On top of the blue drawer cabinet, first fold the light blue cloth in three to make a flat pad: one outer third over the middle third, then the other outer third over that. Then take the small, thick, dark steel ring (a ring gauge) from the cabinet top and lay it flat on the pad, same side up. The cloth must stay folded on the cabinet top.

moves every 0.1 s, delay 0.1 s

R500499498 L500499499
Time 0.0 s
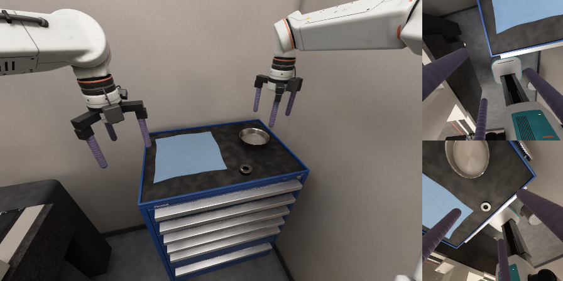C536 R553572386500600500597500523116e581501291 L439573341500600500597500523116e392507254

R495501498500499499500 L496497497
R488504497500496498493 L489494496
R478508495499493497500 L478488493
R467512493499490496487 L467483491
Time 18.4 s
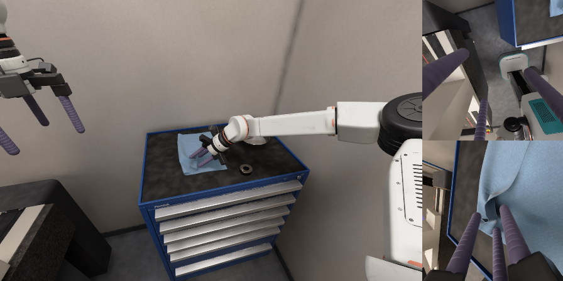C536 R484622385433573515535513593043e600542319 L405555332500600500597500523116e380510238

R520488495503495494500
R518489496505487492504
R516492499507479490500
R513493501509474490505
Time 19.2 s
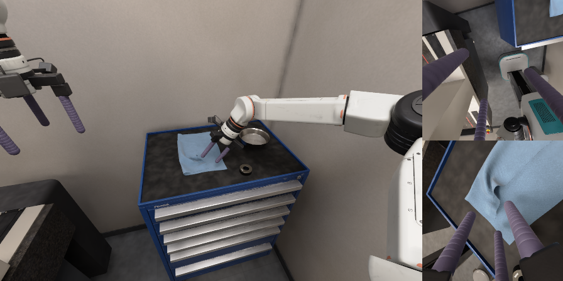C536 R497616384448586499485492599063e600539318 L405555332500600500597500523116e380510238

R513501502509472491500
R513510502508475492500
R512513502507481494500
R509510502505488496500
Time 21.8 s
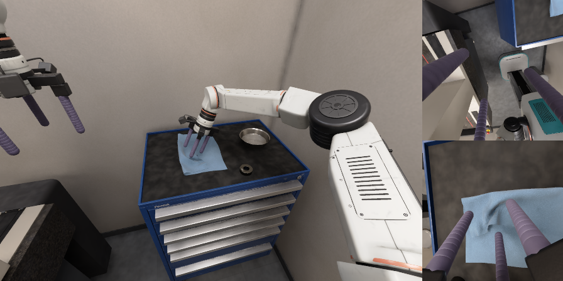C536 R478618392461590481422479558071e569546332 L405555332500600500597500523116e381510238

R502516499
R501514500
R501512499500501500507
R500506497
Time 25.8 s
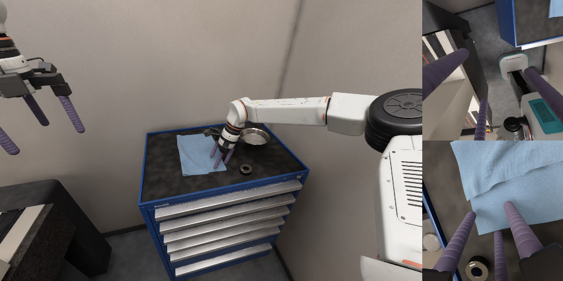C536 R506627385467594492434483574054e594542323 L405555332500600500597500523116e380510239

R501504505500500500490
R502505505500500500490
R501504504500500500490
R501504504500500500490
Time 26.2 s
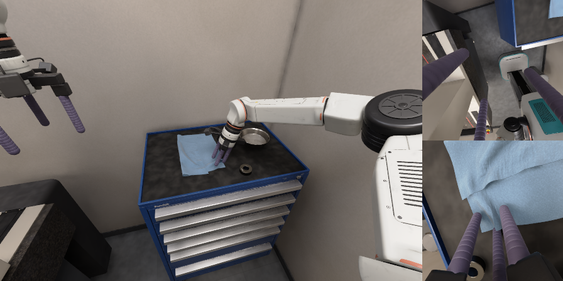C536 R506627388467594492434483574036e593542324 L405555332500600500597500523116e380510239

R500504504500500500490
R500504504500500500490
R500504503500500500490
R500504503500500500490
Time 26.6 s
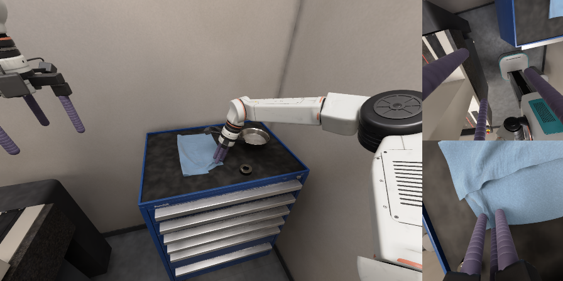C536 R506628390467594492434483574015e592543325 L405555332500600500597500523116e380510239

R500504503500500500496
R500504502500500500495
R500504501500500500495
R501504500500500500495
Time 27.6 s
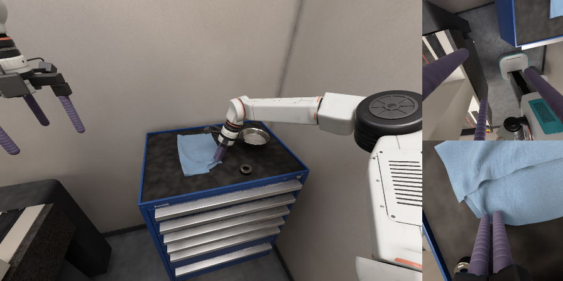C536 R505628391467594492434484574009e591543325 L405555332500600500597500523116e380510239

R491481501502500496500
R489479501504502493500
R486482502506504488500
R486486503507505488500
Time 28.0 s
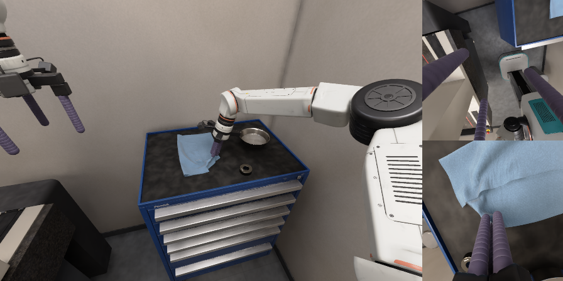C536 R501621392476597497435486574009e585538325 L405555332500600500597500523116e380509238

R489491503506504490500
R496495502504503494500
R499497500
hold
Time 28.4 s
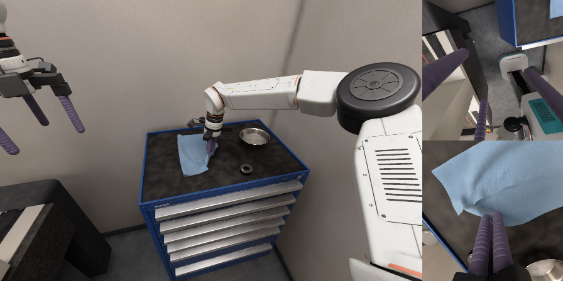C536 R497617394489599505437489577009e575531324 L405555332500600500597500523116e381509238

hold
hold
hold
R492498503503501492500
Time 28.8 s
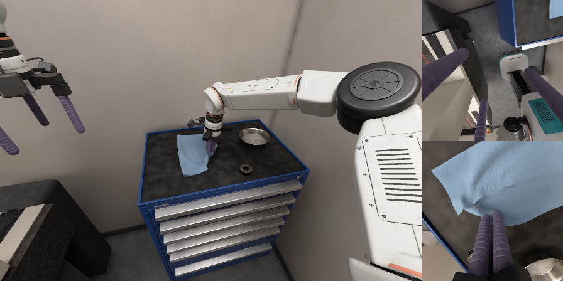C536 R497617393488599505437489577009e574530324 L405555332500600500597500523116e380509238

R482497505507503484500
R469494501510501479500e434493501
R461492495512497477500e433501500
R462497480513492477500e437497492
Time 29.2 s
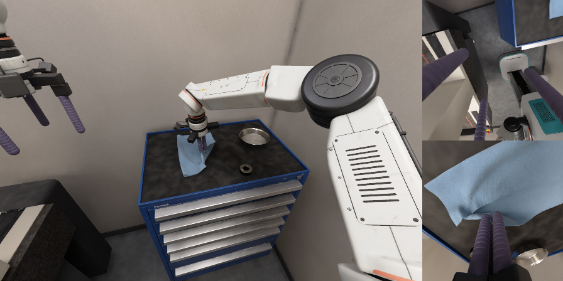C536 R488616395512598515436496577009e557527324 L405555332500600500597500523116e381510238

R468505468513489478500
R480511469513490479500
R492515479512493480500
R500514489509497482500
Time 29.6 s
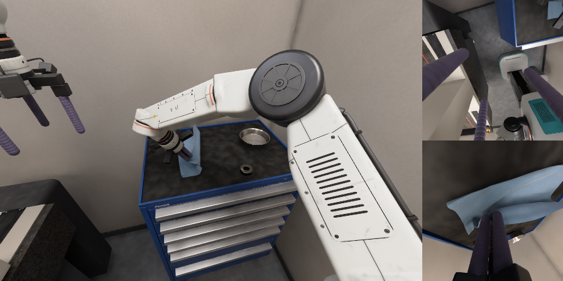C536 R476619384540584537426505567009e532524318 L406555332500600500597500523116e381510238

R503509497506500485515
R503503500504501492500
R502500499
R502498498500500500500
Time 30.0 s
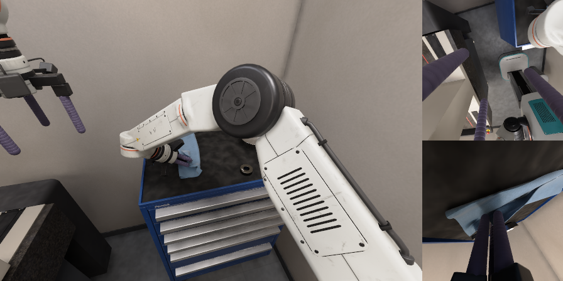C536 R476623382554572544427513567024e517527313 L406556332500600500597500523116e381509238

R501498498500500500513
R500498495
R498497491500500501506
R494494488499499502500
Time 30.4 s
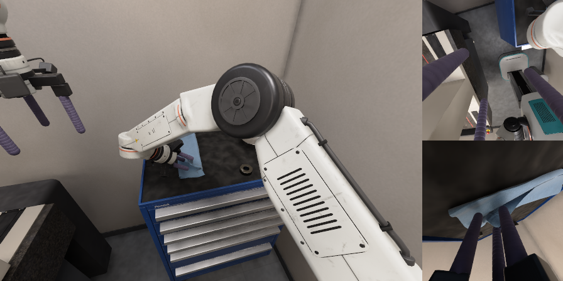C536 R475623381554572544427513567042e516527312 L406555332500600500597500523116e381510238

R491491488498499503509
R488485487496499506500
R487480488493499510512
R491477491490500513500
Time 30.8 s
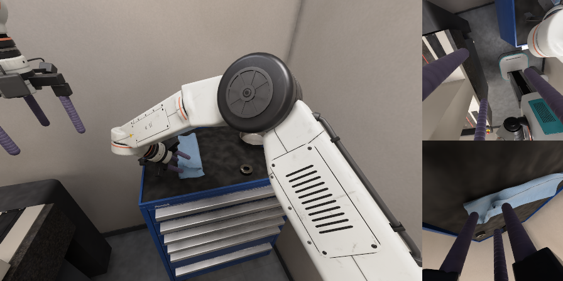C536 R470618376547578542425510566057e519524311 L406555332500600500597500523116e381510238

R497476495488500514506
R499480498490500511500
R500487498493500507500
R500494498496500504500
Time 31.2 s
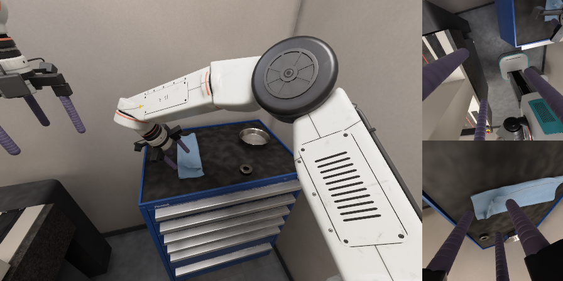C536 R468609374533590529424507564071e530520314 L406555332500600500597500523116e380510238

hold
R501499499500500500500
hold
hold
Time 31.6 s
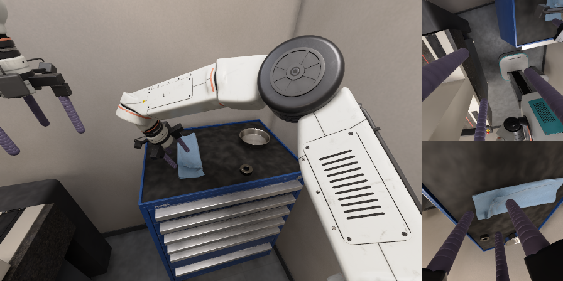C536 R468608374531591527423507564071e533520315 L405555332500600500597500523116e381510238

hold
hold
R503500500
hold
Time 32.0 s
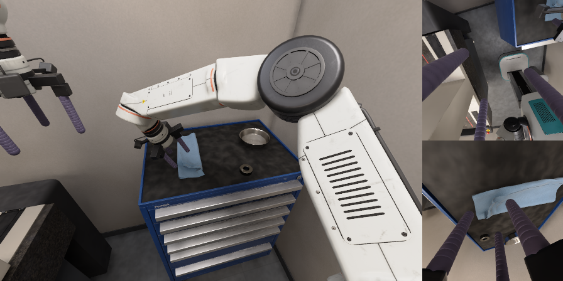C536 R468608374531591527424507564071e533520315 L406555332500600500597500523116e381510238

hold
hold
R502501501499502504496
R503503504498505509489
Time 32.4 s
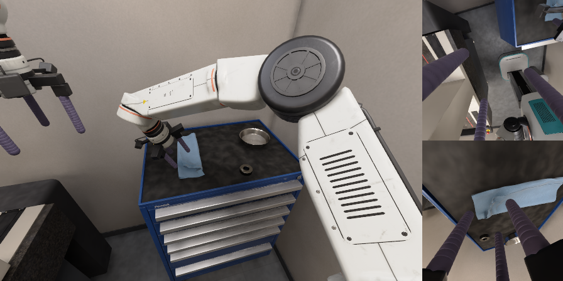C536 R468608374530592527424506564071e533520315 L406555332500600500597500523116e381510238

R506506509496508515500
R507508513495510521479
R508509516494513525500e549520520
R508509517493514527469e553525519
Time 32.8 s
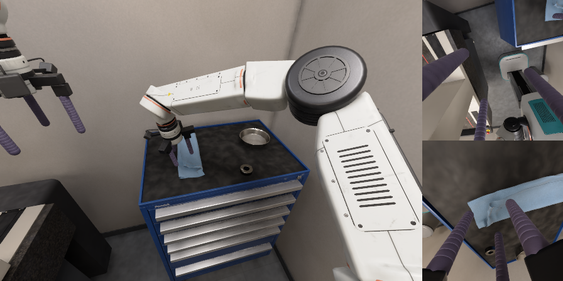C536 R470611379509598518433492574065e547524321 L406555332500600500597500523116e381509238

R507508517493514528500
R507507518493514528492
R507506517493513526500
R506506515494512523500
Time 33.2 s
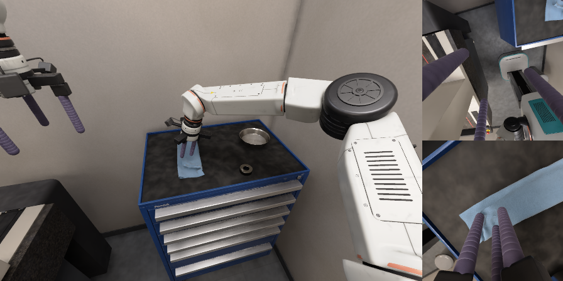C536 R473615387471595510458478588031e570536328 L405555332500600500597500523116e380510238

R504507511496509517500
R502508506497505511500
R501509502498502506500
R500512500499501502497
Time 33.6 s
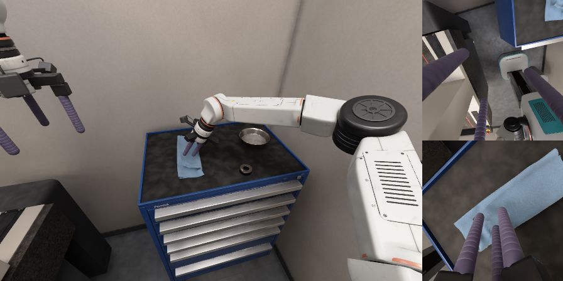C536 R474619392452587509474476593031e584547329 L405555332500600500597500523116e380509238

R500513499
R500513499
R501512499499500500500
R501510498499500500507
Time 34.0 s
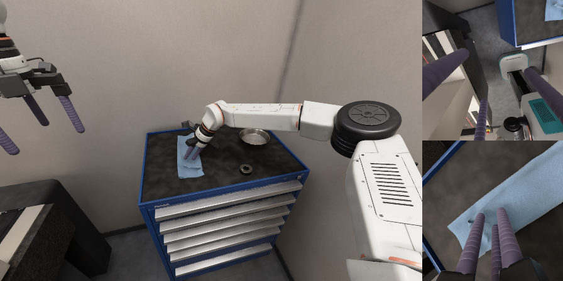C536 R474625392451587508474477594028e585551330 L405555332500600500597500523116e381509238

R500505498
R499500497500500500518
R498500495
R497501495501500500512
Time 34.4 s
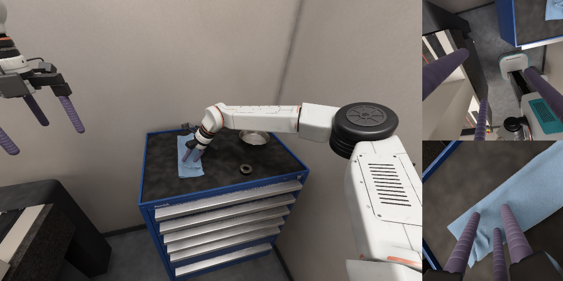C536 R473626391451587508474477594046e584552331 L405555332500600500597500523116e380510238

R497500494
R498501494500500500512
R497500493
R497501493500500500512
